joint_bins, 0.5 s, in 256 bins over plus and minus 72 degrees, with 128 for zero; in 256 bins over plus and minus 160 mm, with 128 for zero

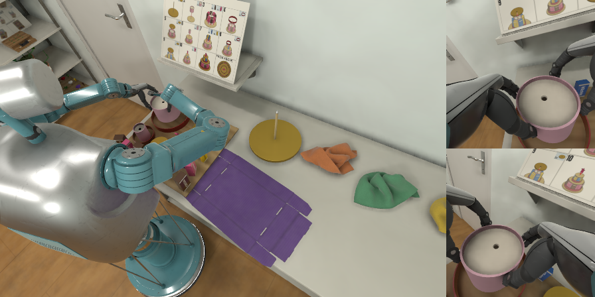R joints 65 28 -74 91 36 -56 80, 573 -45 133, 1 42 -91, 100 -6 -1, 77, tips 14 1 124, 21 93 125, 4 92 126. L joints 62 30 -71 93 36 -57 78, 572 58 132, 2 -42 -91, -100 -9 2, 75, tips 11 -2 124, 20 -94 126, 4 -90 125. Torso joints 334. Base. Camera -170 -598 990, 51 24 -83, 25 -96 -12

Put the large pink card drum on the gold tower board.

142 131 136 154 140 100 135 163 125 130 129 127 128 128 128 127 128 141 139 137 158 142 101 135 152 129 129 128 128 128 128 128 128 128 128 128 128 128
